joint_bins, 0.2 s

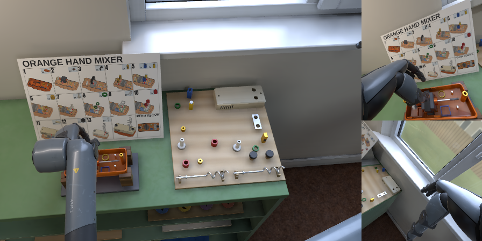R joints 24 91 27 107 -89 104 -157, 421 -331 405, 0 0 -100, 100 -1 0, 96, tips 17 -13 122, 29 106 123, 6 107 125, -18 107 121. L joints 24 81 -16 98 85 -60 22, 610 421 152, -2 -26 -97, -100 0 2, 16, tips 16 -24 124, 26 -69 125, 6 -44 75, -13 -40 66. Torso joints 603. Camera 104 381 1011, 48 -24 -84, -41 -91 4

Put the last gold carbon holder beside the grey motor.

128 128 128 128 128 128 128 255 128 128 128 128 128 128 128 128 128 128 128 128 125 134 128 158 112 129 159 43 128 128 128 128 128 128 128 128 128 128 128 128 128
